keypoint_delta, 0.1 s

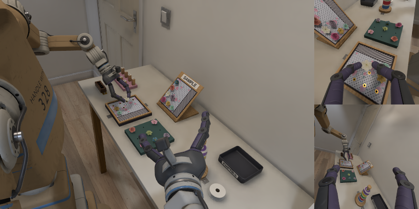R 53 345 377, -3 7 100, 90 -43 6, 126, tips 0 -74 146, 0 74 147. L -118 643 904, 60 72 -36, -51 0 -86, 23, tips 0 20 146, 0 -19 146. Base. Camera 718, 3 60 80, 100 -5 0

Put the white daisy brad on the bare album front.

R500500500500500500500500500 L470508528507501512492501487t500498499i500503499 B500500500
